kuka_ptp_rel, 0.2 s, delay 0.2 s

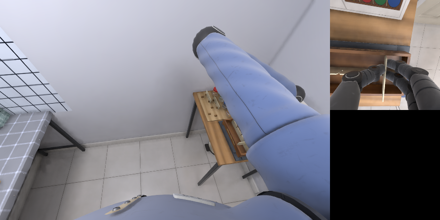R joints 87 -9 117 115 65 -11 -20, 497 -550 86, -7 0 -100, -99 -13 7, 0, tips 0 -9 176, 15 10 177, -15 10 178. Torso joints 865. Base. Camera 133 -6 874, 61 -1 -79, -2 -100 0

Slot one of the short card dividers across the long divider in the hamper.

PTP_REL {A1 -0.73, A2 0.07, A3 0.43, A4 -0.66, A5 -0.39, A6 -0.60, A7 0.59}
GRIP(0.5)
